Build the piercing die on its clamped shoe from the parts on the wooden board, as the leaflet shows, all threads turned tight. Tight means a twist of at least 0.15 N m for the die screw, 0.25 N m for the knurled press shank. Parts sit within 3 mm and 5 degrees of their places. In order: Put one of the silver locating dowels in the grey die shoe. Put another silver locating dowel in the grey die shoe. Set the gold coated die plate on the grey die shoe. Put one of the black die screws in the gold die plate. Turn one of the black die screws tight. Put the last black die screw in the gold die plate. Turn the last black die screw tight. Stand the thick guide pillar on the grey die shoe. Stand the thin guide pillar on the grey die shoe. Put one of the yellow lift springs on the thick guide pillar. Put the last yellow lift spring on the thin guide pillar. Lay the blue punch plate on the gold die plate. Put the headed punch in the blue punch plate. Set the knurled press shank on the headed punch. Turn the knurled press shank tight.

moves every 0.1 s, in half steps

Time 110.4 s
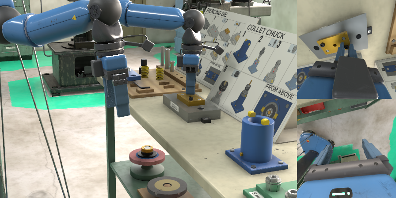C517 R480588522511599494530491405094e406544565 L532610638500600500515500599022e459538667

hold
L499500502500492500500
L499500502500452500500
L500500500500412500500
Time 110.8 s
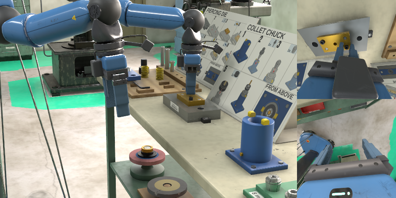C517 R480588522511599494530491405094e406544565 L532610638499600499491501600021e459538667

L500500500502394501500
L500500500502390501500
L500498500500390500500
L499498502500392500500
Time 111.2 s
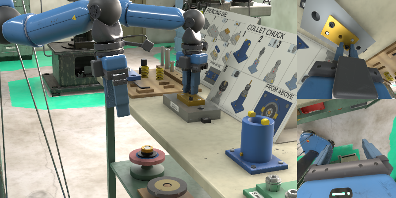C517 R480588522511599494530491405094e406544565 L532610638500600499420500560021e459538667

L499500502502392501500
L500500500502390501500
L500498500500390500500
L500498500500392500500
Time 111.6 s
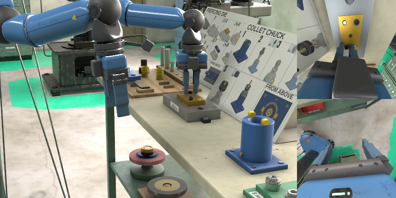C517 R480588522511599494530491405094e406544565 L532610638500600499402500481021e459538667

L500500500502392501500
L500500500502390501500
L500500500500390500500
L500498500500390500500
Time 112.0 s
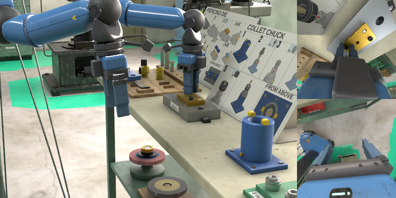C517 R480588522511599494530491405094e406544565 L532610638500600500448500415021e459538667

L497498501500392500500
L498498499500392500500
L500500500500390500500
L500500500500398500500
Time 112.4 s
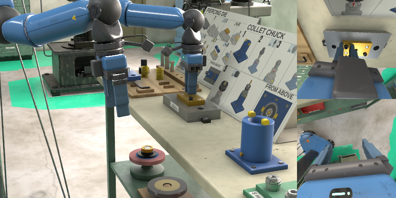C517 R480588522511599494530491405094e406544565 L532610638500600500528500404021e459538667

L499500502500438500500
L500500500500478500500
hold
L500498500500500500479
hold
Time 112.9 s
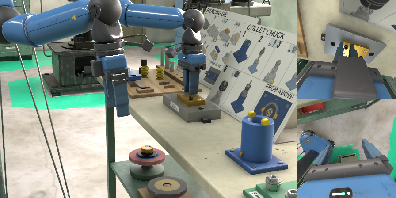C517 R480588522511599494530491405094e406544565 L532610638500600500545500411021e459538667

hold
hold
hold
hold
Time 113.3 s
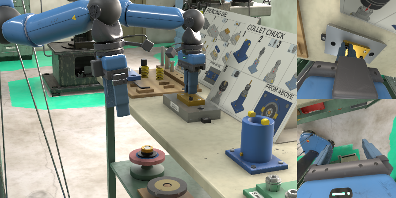C517 R480588522511599494530491405094e406544565 L532610638500600500545500411012e459538667

L500500500500508500500
L500500500500546500500
L500500500500588500500
L500500500500606500500
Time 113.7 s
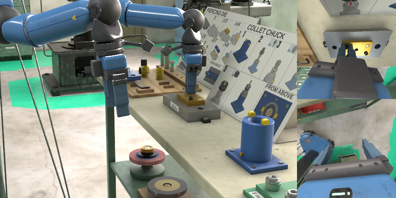C517 R480588522511599494530491405094e406544565 L532610638500600500502500400012e459538667

L500500500500610500500
L500500500500610500500
L500500500497608501500
L500500500497608501500
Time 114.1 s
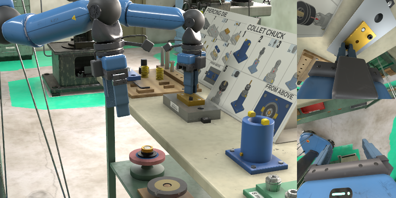C517 R480588522511599494530491405094e406544565 L532610638499600499427499432012e459538667

L500500500500610500500
L500500500500610500500
L500500500498608499500
L500500500498608499500
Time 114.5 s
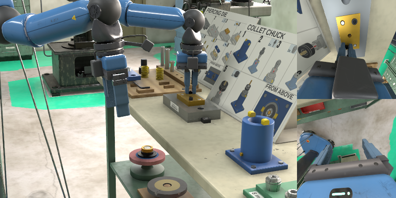C517 R480588522511599494530491405094e406544565 L532610638499600500400499508012e459538667

L500500500498610499500
L500500500498610499500
L502500501498610499500
L502500501498610499500
